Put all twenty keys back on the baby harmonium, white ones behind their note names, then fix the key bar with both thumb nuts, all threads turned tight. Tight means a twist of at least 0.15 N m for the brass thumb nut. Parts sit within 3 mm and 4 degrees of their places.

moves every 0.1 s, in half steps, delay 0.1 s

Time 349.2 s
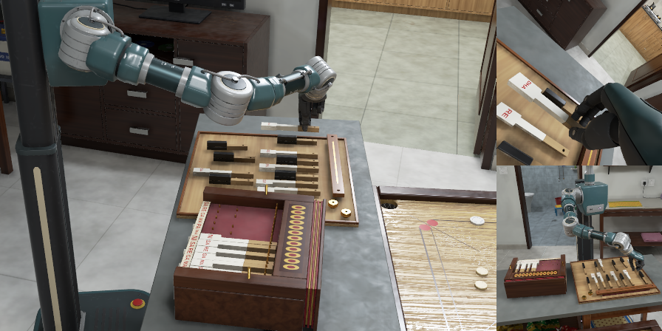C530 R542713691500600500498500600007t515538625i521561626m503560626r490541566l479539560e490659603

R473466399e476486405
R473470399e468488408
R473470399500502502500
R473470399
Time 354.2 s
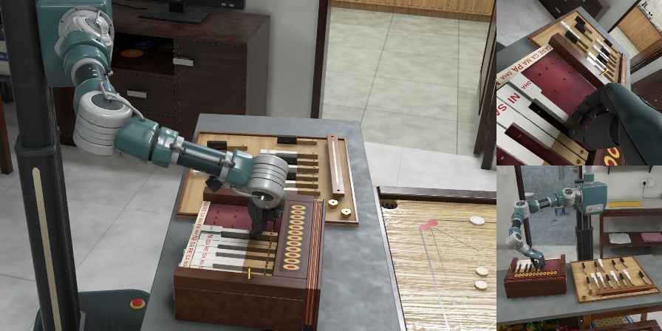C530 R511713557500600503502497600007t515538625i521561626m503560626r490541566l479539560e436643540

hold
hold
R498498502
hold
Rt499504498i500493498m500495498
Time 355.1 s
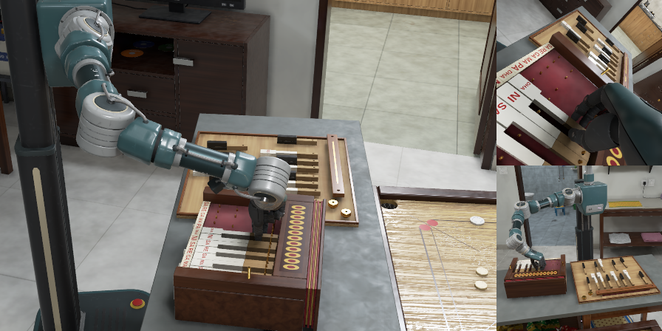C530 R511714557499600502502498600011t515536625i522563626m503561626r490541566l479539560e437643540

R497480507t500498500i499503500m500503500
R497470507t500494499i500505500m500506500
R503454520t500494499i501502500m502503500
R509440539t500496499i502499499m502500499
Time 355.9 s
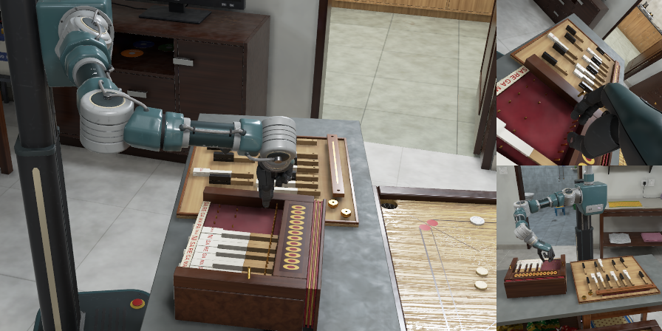C530 R516698576499600502502498600018t515530624i523563626m506563625r490541566l479539560e439642541

R530496605500498500500e544510519
R528496605500498498500e546518523
R526500605e549520526
R528500605
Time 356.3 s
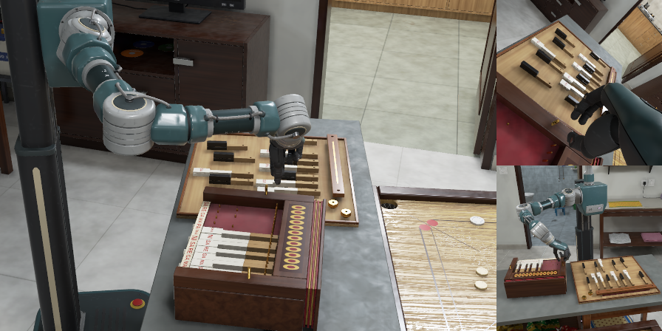C530 R522698598499600501501499600018t515530624i523563625m506563625r490541566l479539560e449645546

R528500605500498500500
R528502605
R528508605
R527516603500500498500
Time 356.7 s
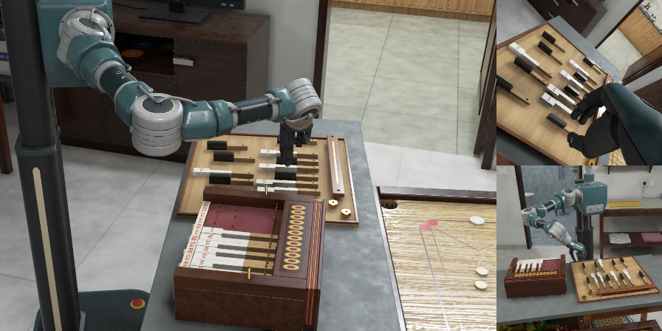C530 R528699620499600501500499600018t515530624i523563625m506563625r490541566l479539560e462650555

R527526601
R525532599500498498500e555522560
R524538597e551520562
R524540597e547520565
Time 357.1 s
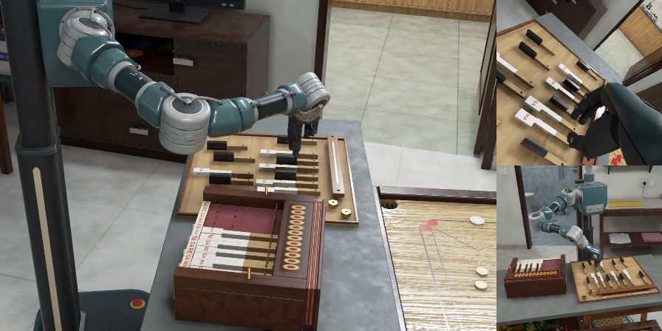C530 R535705641500600501499499600018t515530624i523563625m506563625r490541566l479539560e473654567

R524544595
R524544593500498498500
R523546589
R520546582
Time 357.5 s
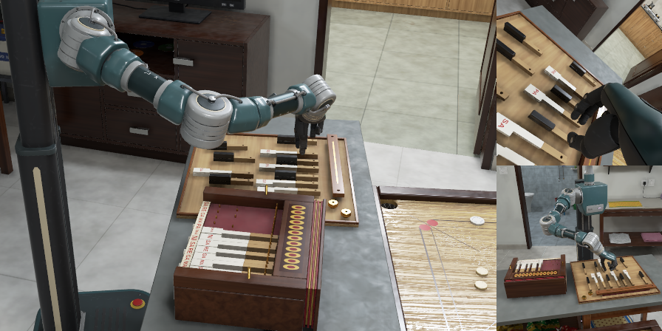C530 R540715661500600500498500600018t515530624i523563625m506563625r490541566l479539560e482660583

R515548562
R509548541
R501544520
R497534507500500500500
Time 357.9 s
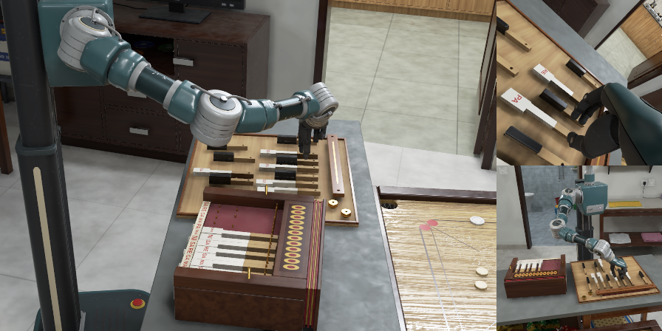C530 R543725671500600500498500600018t515530624i523563625m506563625r490541566l479539560e485665594

R498518500
R498506500
hold
hold
R498508498
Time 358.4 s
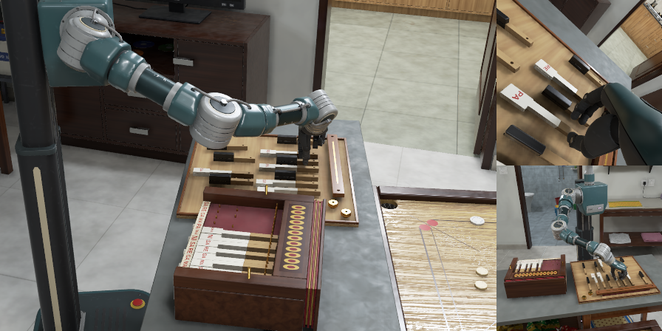C530 R543728671500600500498500600018t515530624i523563625m506563625r490541566l479539560e484667595

R497518496e501502504
R495524497
R498520498500500498500
R496516499
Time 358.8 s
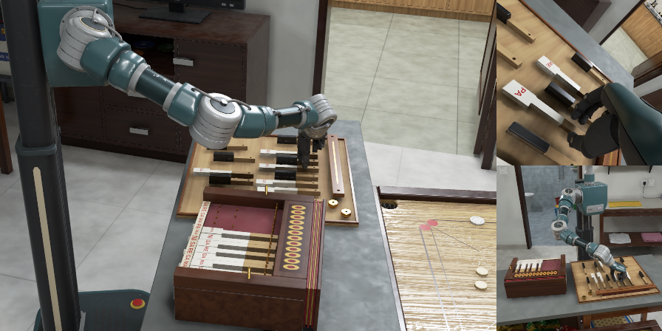C530 R543732670500600500498500600018t515530624i523563625m506563625r490541566l479539560e484668595

R498506500
hold
hold
R496500503
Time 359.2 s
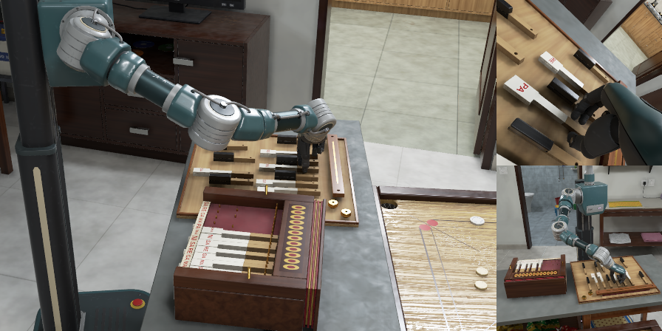C530 R543733670500600500498500600018t515530624i523563625m506563625r490541566l479539560e484668595

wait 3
Rt501509500i498496500m498494499
hold
Rt501510499i498496500m499494499
Rt501512497i499495499m500494498
Rt501515496i500495499m500493497
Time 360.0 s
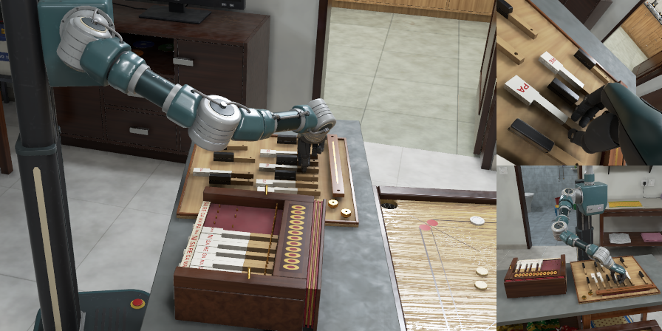C530 R543733670500600500498500600009t516536625i521561626m504559625r490541566l479539560e484668595

Rt501516495
Rt501517494
Rt500517494i499494499
Rt499518494m500494498
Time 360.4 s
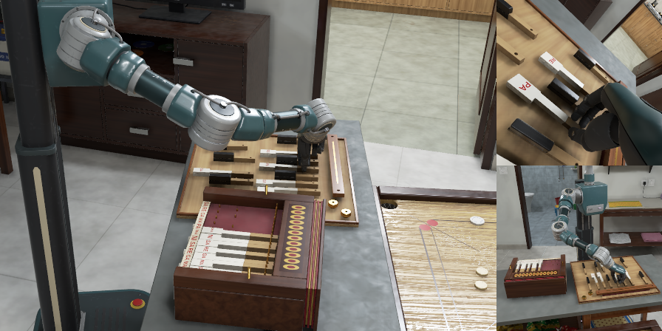C530 R543733670500600500498500600007t516538625i522561626m504559625r490541566l479539560e484668595

hold
hold
hold
R498492502
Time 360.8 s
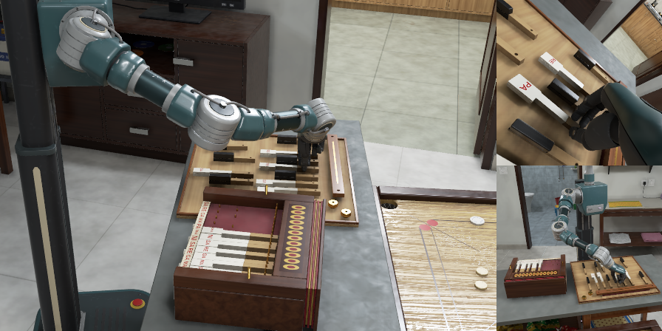C530 R543733670500600501498499600007t515539625i521562627m503559625r490541566l479539560e484668595

R498482502
R498468500
R498458500t499497500i500499500m501493497
R498468500t499495500i500498500
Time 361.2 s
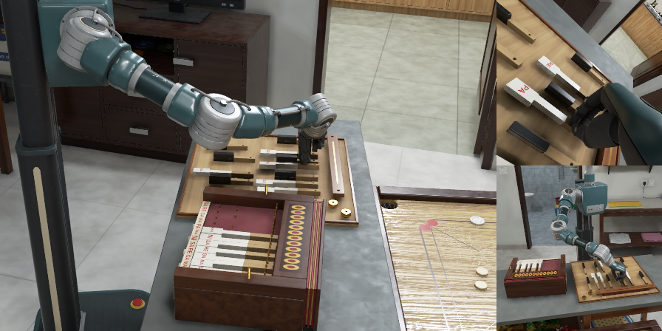C530 R543727670500600500498500600000t514545623i521557626m503558626r490541566l479539560e484666593

R496486503t499494499i500496499m501494497
Rt499497500
R498500502t500501500
Rt500503501
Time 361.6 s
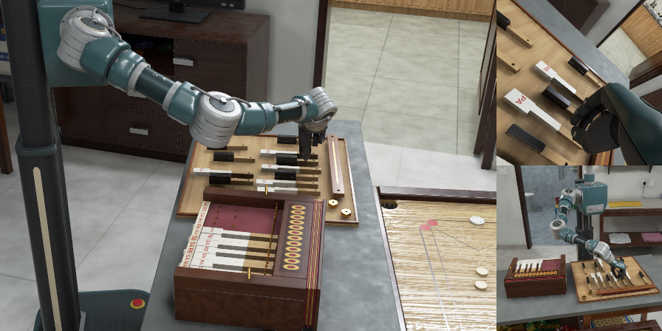C530 R543726670500600500498500600000t513541623i521554625m504552623r490541566l479539560e484665593

Rt500503500
hold
Rt502491501i502506500m502507502
Rt502488501i502509500m502510502
R498490502i502508501m502509502
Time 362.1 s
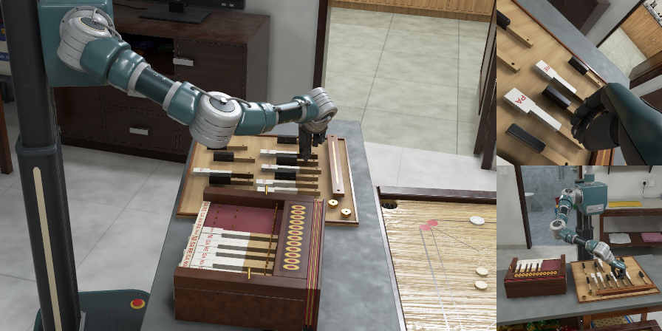C530 R543726670500600500498500600003t514539624i522556625m505556624r490541566l479539560e484665593

R498466502
R499458504
R497490505
R497528505
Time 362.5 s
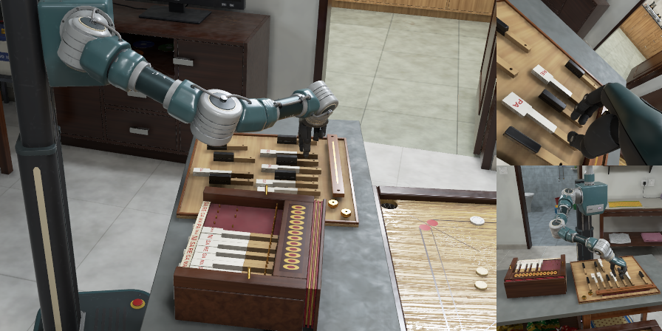C530 R543720670500600500498500600017t515531624i523563626m506563625r490541566l479539560e485663592

R496538503
R498528502
R496514503
hold
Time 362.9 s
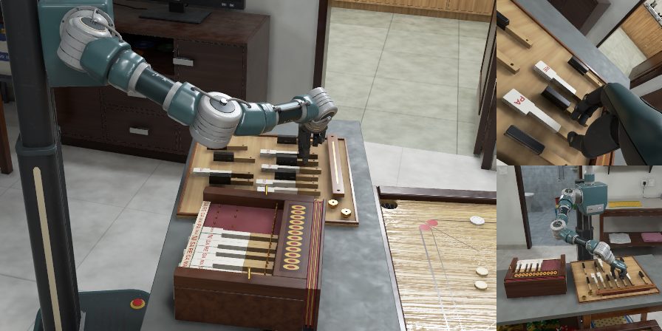C530 R543727670500600500498500600017t515531624i523563626m506563625r490541566l479539560e484666594

hold
R503510493498502500500
R508522488500504500500
R506526489500504500500
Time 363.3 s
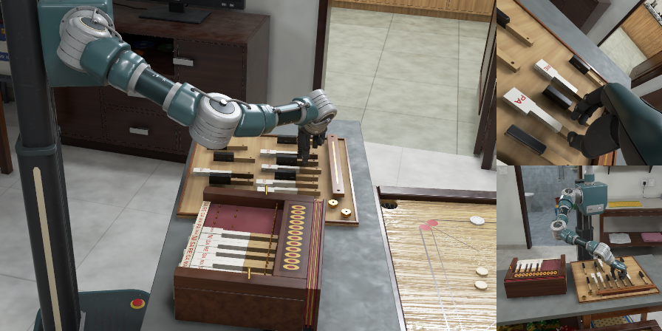C530 R543729669500600500499500600017t515531624i523563626m506563625r490541566l479539560e484667594

R503524493
R498516498
R496508501
hold
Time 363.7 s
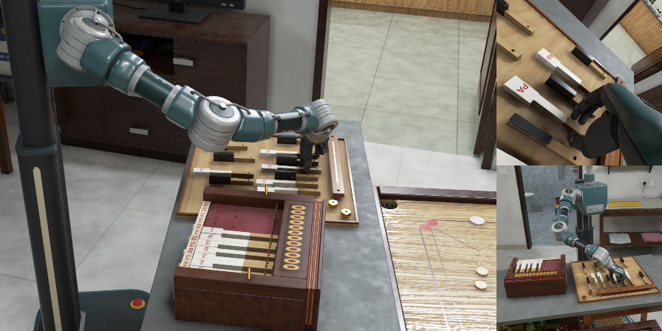C530 R544734668500600500500500600017t515531624i523563626m506563625r490541566l479539560e483669595

hold
R498498502
hold
Rt500507500i498496500m498496500
Rt500509500i498495499m498494499
Rt501509500i498494499m498494499
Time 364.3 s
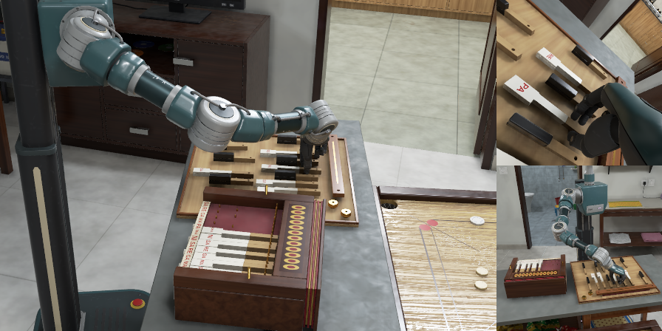C530 R544734668500600500500500600010t515535624i522560626m505560625r490541566l479539560e484669595

Rt501511498i499492498m499493498
Rt502514497m499493498
Rt502517495m500492497
Rt501518495m501492496
Rt501518494
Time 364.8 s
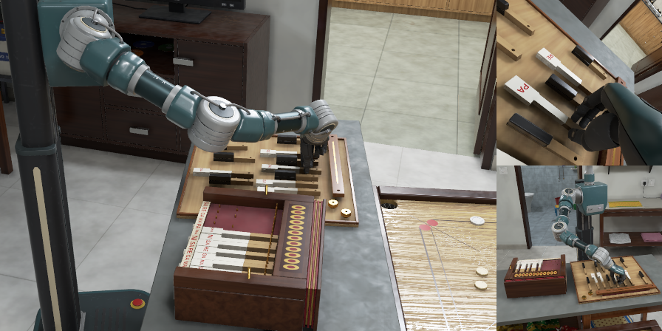C530 R544733668500600500500500600007t515536625i521560626m503558625r490541566l479539560e484669595

Rt500519493
hold
hold
R498492502
R498480502
